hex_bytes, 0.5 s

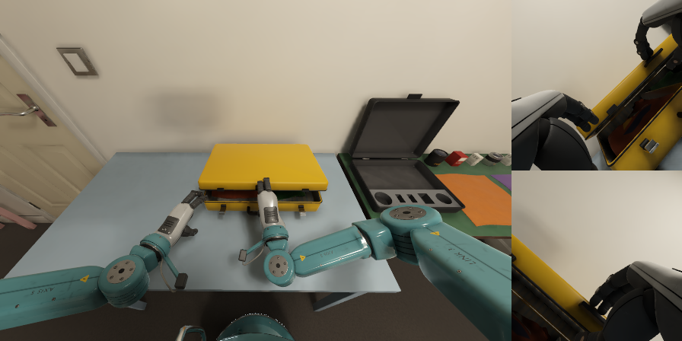R 21 440 327, -7 53 84, -5 -85 53, 37, tips 15 24 125, 21 76 125, 4 75 125. L -172 462 265, 17 79 59, -22 62 -76, 90, tips 15 6 124, 21 -99 125, 4 -99 126. Base. Head 1 46. Camera 579, 0 72 70, 100 0 0

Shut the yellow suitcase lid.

8026F088982C81F7F6A368008008007FE7CA80180079E804800800800800800800107800800800800800800800800800800800800800800
